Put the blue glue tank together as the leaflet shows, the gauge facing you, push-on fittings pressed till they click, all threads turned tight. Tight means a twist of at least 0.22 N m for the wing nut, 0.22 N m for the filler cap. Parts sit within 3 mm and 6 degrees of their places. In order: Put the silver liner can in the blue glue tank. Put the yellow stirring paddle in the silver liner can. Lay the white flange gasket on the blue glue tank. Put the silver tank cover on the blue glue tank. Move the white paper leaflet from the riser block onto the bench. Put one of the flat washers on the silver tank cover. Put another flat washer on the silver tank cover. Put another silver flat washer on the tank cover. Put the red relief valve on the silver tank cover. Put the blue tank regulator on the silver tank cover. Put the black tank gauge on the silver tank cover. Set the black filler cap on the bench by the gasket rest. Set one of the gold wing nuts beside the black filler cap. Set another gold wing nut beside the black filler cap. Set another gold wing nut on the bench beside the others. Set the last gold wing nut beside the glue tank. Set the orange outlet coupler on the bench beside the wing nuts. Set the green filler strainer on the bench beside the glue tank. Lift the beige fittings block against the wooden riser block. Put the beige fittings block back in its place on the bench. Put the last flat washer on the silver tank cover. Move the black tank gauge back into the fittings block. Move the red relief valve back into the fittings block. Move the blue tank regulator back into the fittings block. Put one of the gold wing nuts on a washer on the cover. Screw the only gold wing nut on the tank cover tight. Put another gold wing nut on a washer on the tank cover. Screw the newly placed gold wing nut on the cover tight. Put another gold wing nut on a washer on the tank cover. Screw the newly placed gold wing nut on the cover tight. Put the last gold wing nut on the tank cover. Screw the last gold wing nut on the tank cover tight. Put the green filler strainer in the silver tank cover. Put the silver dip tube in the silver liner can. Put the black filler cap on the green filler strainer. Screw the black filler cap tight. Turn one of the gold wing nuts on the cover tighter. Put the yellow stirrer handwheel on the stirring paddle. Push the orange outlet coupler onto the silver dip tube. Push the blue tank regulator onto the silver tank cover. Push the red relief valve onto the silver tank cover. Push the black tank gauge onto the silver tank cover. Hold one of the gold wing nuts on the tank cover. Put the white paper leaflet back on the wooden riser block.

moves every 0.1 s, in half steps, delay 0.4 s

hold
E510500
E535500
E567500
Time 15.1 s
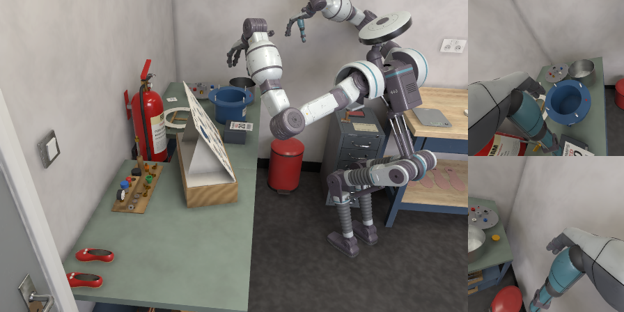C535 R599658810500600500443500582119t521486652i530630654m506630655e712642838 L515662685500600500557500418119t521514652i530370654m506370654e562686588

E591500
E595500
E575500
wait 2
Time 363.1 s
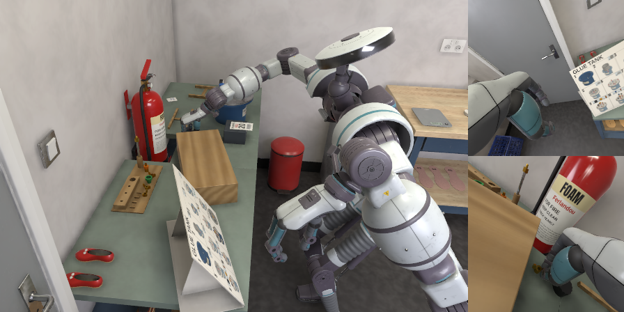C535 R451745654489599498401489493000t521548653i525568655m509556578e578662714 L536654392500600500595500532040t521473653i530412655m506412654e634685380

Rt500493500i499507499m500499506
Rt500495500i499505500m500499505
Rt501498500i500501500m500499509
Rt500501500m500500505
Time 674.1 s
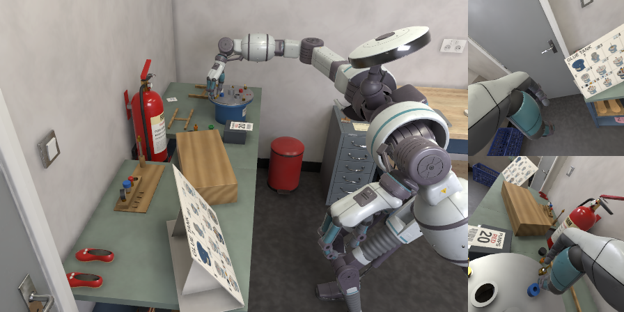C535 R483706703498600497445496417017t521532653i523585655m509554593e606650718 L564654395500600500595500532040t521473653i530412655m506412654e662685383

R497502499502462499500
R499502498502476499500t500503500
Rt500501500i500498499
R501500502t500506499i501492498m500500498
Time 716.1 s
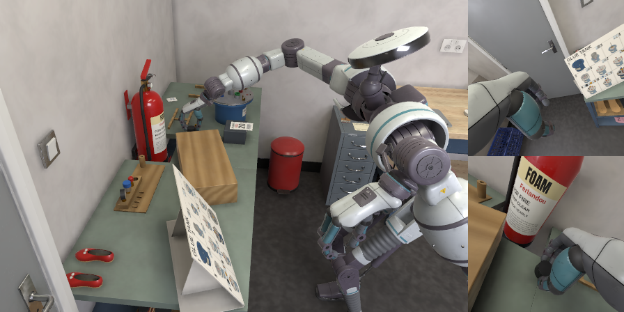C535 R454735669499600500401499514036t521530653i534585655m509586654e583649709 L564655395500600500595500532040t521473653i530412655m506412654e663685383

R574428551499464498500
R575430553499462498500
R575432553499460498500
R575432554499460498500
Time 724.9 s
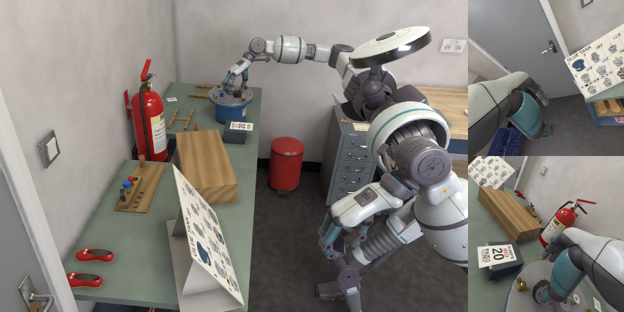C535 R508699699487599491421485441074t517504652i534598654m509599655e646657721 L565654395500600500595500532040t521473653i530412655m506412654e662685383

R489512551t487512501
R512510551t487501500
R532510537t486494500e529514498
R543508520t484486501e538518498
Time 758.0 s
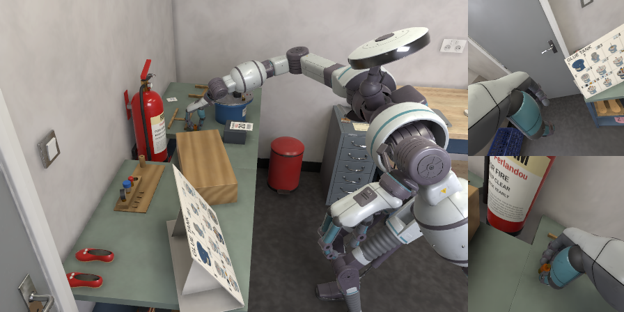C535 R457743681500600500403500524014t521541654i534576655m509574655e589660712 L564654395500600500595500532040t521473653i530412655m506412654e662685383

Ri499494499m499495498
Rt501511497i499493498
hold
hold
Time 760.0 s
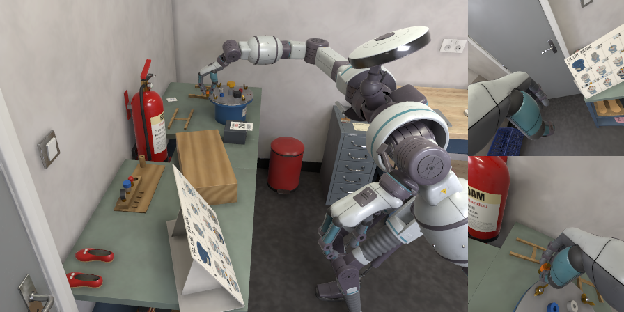C535 R475699705500600500406500533010t521543653i534575655m508572654e613650719 L564654395500600500595500532040t521473653i530412655m506412654e663685383

R572466572499506498500e565506506
R571484571500506500500
R561514562500504500500
R549542548
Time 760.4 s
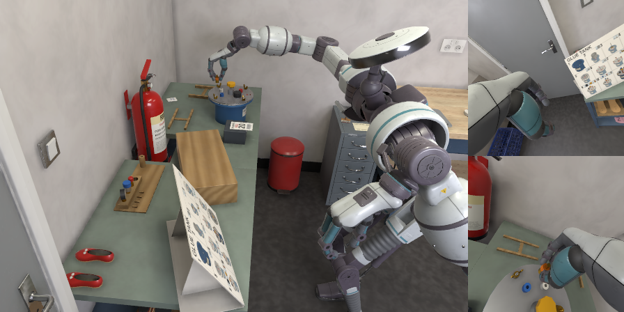C535 R486687716499600500408499538010t521543653i534575655m509572654e625648721 L564654395500600500595500532040t521473653i530412655m506412654e663685383

R530558529501502497500
R512558514
R502538504
hold
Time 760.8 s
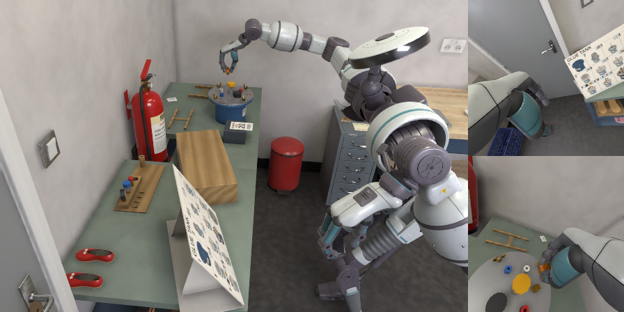C535 R500681730499600499409499542010t521543653i534575655m509572654e639649721 L564654395500600500595500532040t521473653i530412655m506412654e662685383

R502500499
hold
Ri498491497m500495498
hold
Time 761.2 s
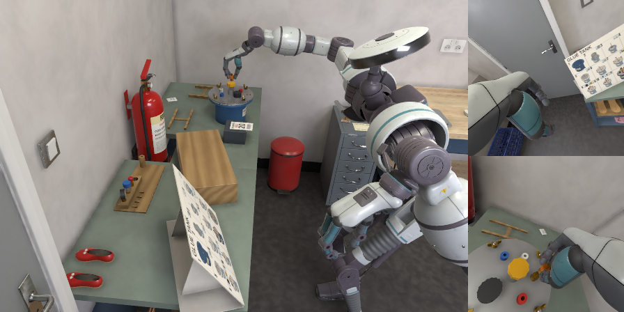C535 R505693735500600500410501543010t521543653i534575655m509572654e644649721 L564654395500600500595500532040t521473653i530412655m506412654e662685383

R499502498
R503504496
R504504495
R503504496
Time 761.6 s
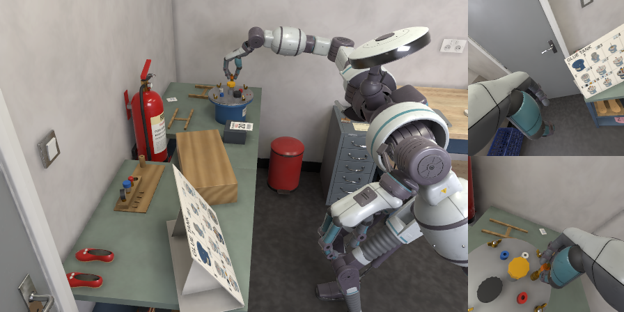C535 R506693735500600500410500543010t521543653i534575655m509572654e644649721 L564654395500600500595500532040t521473653i530412655m506412654e662685383

R500506500
R499508503
R497508504
R497508504
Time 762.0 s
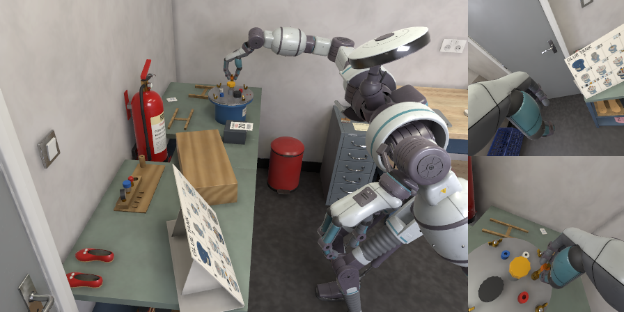C535 R506693735500600500410500543010t521543653i534575655m509572654e644649721 L564654395500600500595500532040t521473653i530412655m506412654e662685383

R496508502
R500506500
R500504500
hold
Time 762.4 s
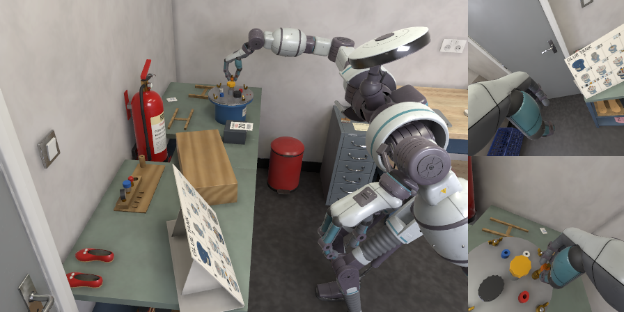C535 R506695735500600500410500543010t521543653i534575655m509572654e644649721 L564654395500600500595500532040t521473653i530412655m506412654e662685383

hold
hold
R500504500t503523492i497487495m500491496
R500508500t504533486i497482493m499486493
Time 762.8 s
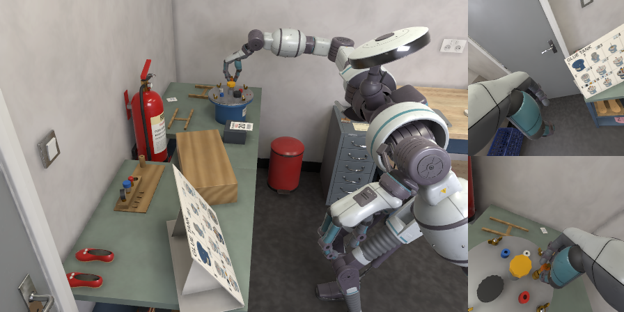C535 R505696735500600500410500543010t521543653i534575655m509572654e644649721 L564654395500600500595500532040t521473653i530412655m506412654e662685383

R500514500t504534486i497481493
R500514500
R502516499
R500520500500500500500
R498522501
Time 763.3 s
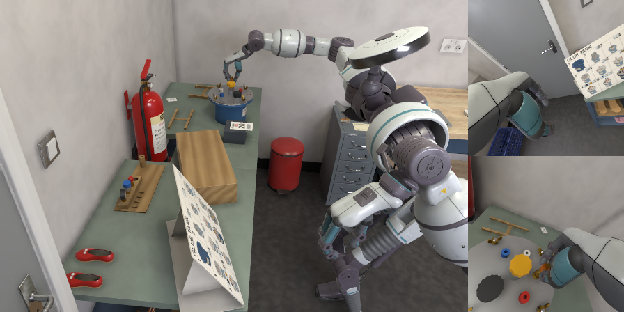C535 R505697735500600500410500543010t521544653i534575655m509572654e644649721 L564654395500600500595500532040t521473653i530412655m506412654e662685383

R498524501
Rt505533486i496484494m499486494
hold
hold
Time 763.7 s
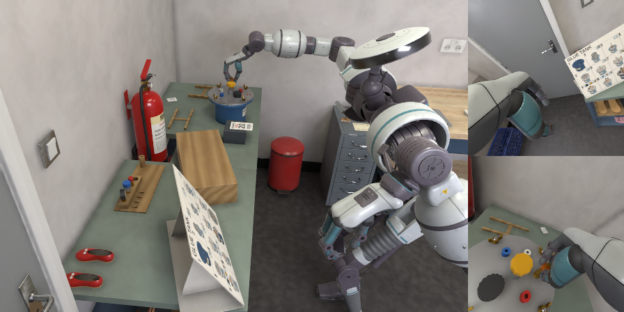C535 R506698735499600500410499543008t520545653i535574654m509571653e645649721 L565654395500600500595500532040t521473653i530412655m506412654e662685383

R497526504t506536483i495482493m499485492
R496532502t506537483i495481493m499484492
R496536502
R497540504
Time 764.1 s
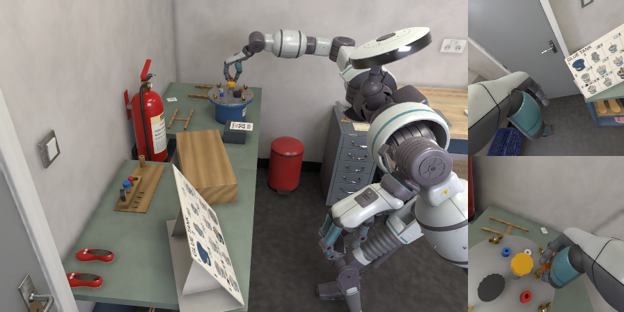C535 R506698735499600500410499543007t520545653i535574654m508571653e645649721 L565655394500600500595500532040t521473653i530412655m506412654e662685383

R496542505
R496544505
R496546505
R496548505
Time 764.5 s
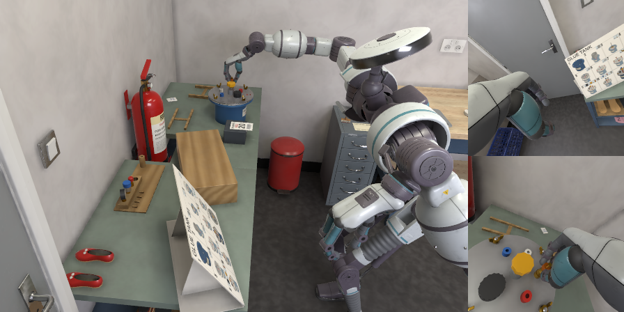C535 R506698735499600500410499543006t519546652i534575654m507570653e645648721 L565655394500600500595500532040t521473653i530412655m506412654e662685383

hold
hold
hold
R494524506
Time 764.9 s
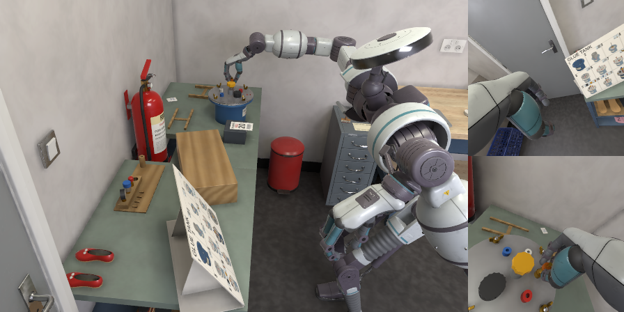C535 R506699735498600500410498543006t519546652i534575654m506570652e645648721 L565655394500600500595500532040t521473653i530412655m506412654e662685383

R494504506t505528488i497485494m501489495
R494502506t502510497i499495498m501496498
R496502502t500499500i499500500m500500499
Ri500501500m499501500
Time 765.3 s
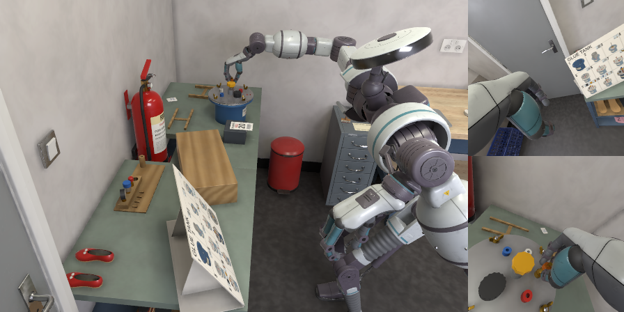C535 R506699735498600500410498543006t519546652i534575654m506569652e645648721 L565655394500600500595500532040t521473653i530412655m506412654e662685383

Rt499500500
Rt500500499i500501500m500501500
Rt500498500i499503500m500503500
Rt501494500i499505500m501508501
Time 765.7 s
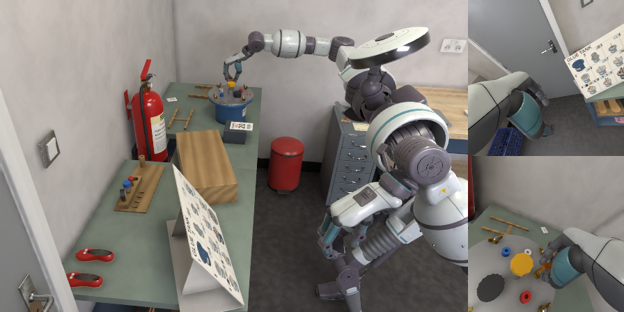C535 R506698735500600500410500543008t520545652i535575655m507570653e645648721 L564654395500600500595500532040t521473653i530412655m506412654e662685383

Rt501493500m502510501
Rt502494501i500502500m503507502
R500496500t501498501i500499500m502502501
R500474500i500498500
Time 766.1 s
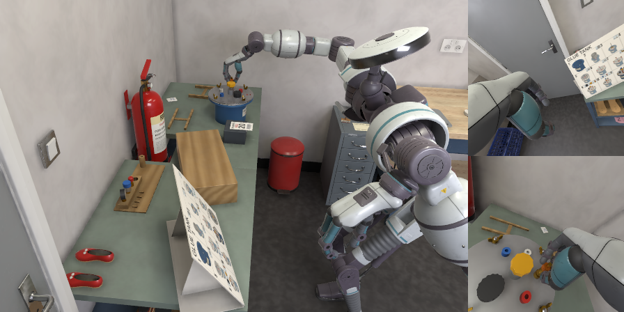C535 R505699735500600500410500543013t519542652i534578655m506572652e645648721 L564654395500600500595500532040t521473653i530412655m506412654e662685383

R497450499t501498500i500501500m500502500
R492440486t501495500i500505500m500506500
R484442467t501493500i500507500m500507500
R471454438500498500500
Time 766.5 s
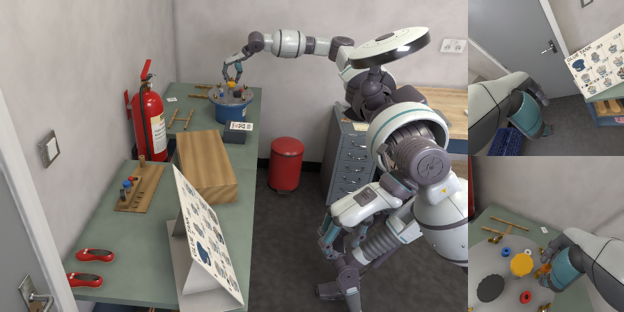C535 R505698735500600500410500543025t521536653i534581655m509580654e644648721 L564654395500600500595500532040t521473653i530412655m506412654e662685383

R459468413t500497500
R450482397
R448490394500498500500
R448498394499496498500
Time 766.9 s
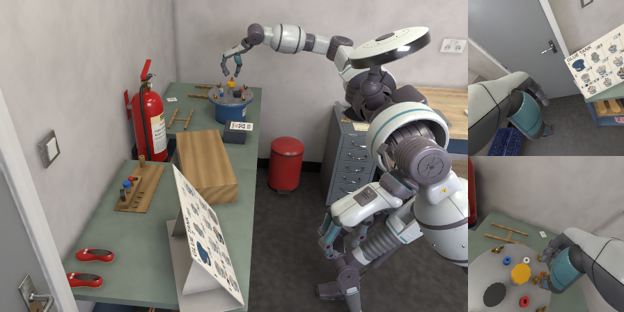C535 R504688732500600500410500543033t521532653i534584655m509585654e642648721 L564654395500600500595500532040t521473653i530412655m506412654e662685383

R449502395499496498500
R449506395500496500500
R447508395500494500500
R447510395500494500500
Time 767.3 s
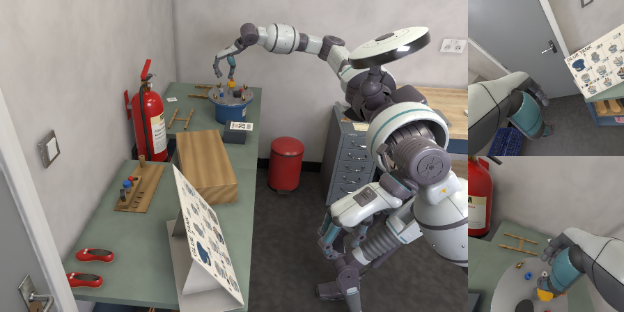C535 R494683711500600500409500542038t521529653i534587655m509587654e632648721 L564654395500600500595500532040t521473653i530412655m506412654e662685383

R447512395499494498500e419502485
R446514397500494500500e416498480
R446514397498494501500e416498475
R448518396498494501500e417502473
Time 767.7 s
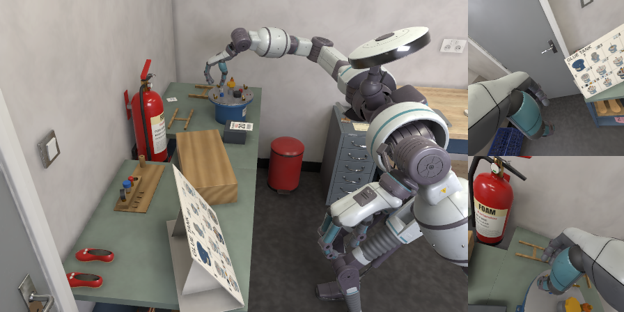C535 R483684689500600500408500538038t521529653i534587655m509587654e616649720 L564654395500600500595500532040t521473653i530412655m506412654e662685383

R446514397500494500500
R446516397500494500500
R444518398500492500500
R444520398500492500500
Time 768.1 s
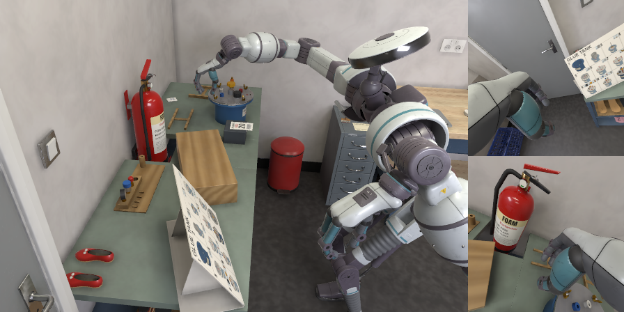C535 R472687668501600499406501535038t521529653i534587655m509587654e599649716 L564654395500600500595500532040t521473653i530412655m506412654e662685383

R444520398498492501500
R445520400498494501500e419504449
R443520401500492500500e418502442
R442520399500492500500e422504440
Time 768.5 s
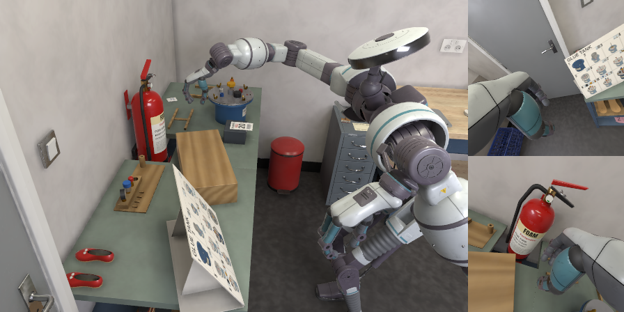C535 R461690647501600500405501530038t521529653i534587655m509587654e581650708 L564654395500600500595500532040t521473653i530412655m506412654e662685383

R442522399500492500500e424510437
R442522399500494500500e426510431
R442520399499494503500e428508428
R443522401499494503500
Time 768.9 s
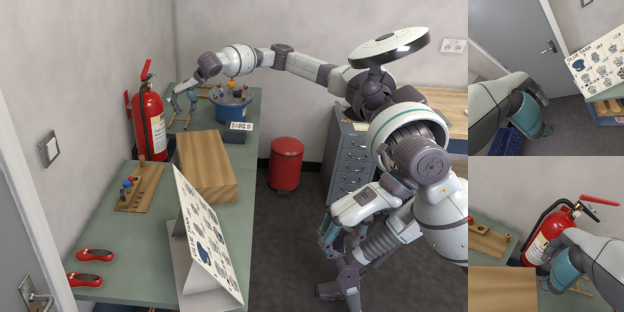C535 R449694626502600499403502525038t521529653i534587655m509587654e564652697 L564654395500600500595500532040t521473653i530412655m506412654e662685383

R442524402500494500500
R440520403500494500500
R439522401501494502500e440506412
R442524402499496503500e444504410
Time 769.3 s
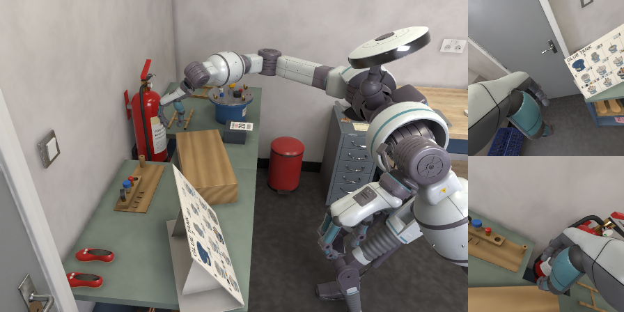C535 R437698606502600499402502521038t521529653i534587655m509587654e548653683 L564654395500600500595500532040t521473653i530412655m506412654e662685383

R442522402499496503500e449508407
R440524403499496503500e453512402
R438526404499496503500e453510394
R436530405e460510390
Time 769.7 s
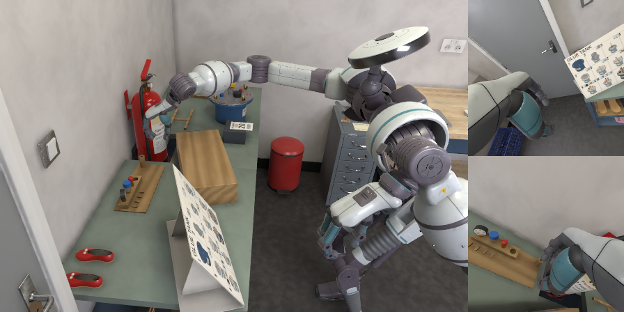C535 R425703586503600500401503517038t521529653i534587655m509587654e535656665 L564654395500600500595500532040t521473653i530412655m506412654e662685383

R437532407501498502500e462510382
R438534408501496502500e469512378
R444542414e477516380
R458546436499498503500
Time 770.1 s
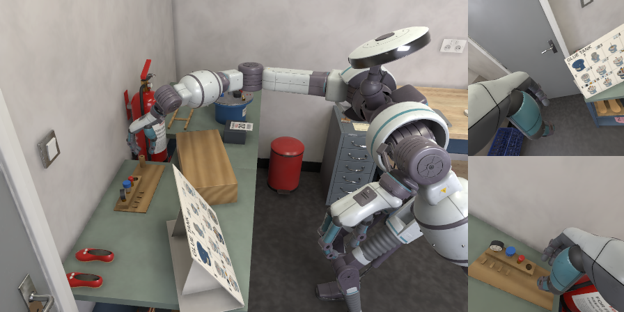C535 R413708566503600499401503514038t521529653i534587655m509587654e524657645 L564654395500600500595500532040t521473653i530412655m506412654e662685383

R474546462
R486528487
R495510498
hold
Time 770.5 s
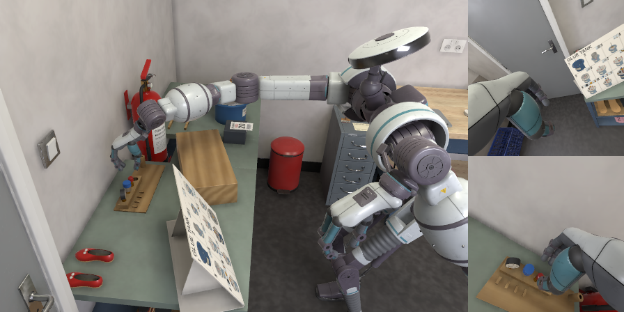C535 R401715547503600499401503512038t521529653i534587655m509587654e518659619 L564654395500600500595500532040t521473653i530412655m506412654e662685383

hold
R503522494502500504500
R506546490501498506500
R507556492
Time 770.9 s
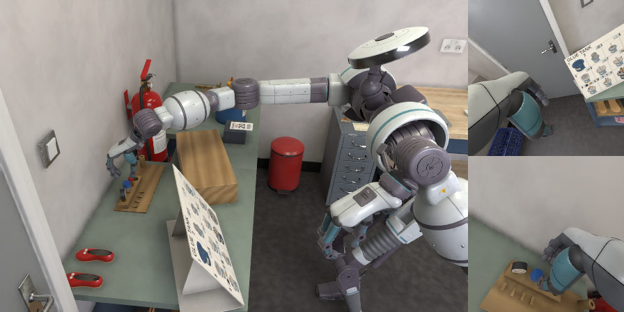C535 R398720544502600499401502512038t521529653i534587655m509587654e517662611 L564654395500600500595500532040t521473653i530412655m506412654e662685383

R500544500
R500524500
R500510500
hold
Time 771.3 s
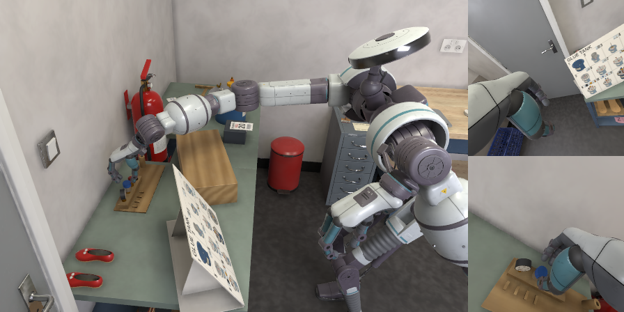C535 R399725543500600500401500511038t521529653i534587655m509587654e517665611 L564654395500600500595500532040t521473653i530412655m506412654e662685383

Rt500503500i500498500m500499500
Rt500506500i500494500m500496500
R500500500t500506500
Rt500506500i500494500m500496500
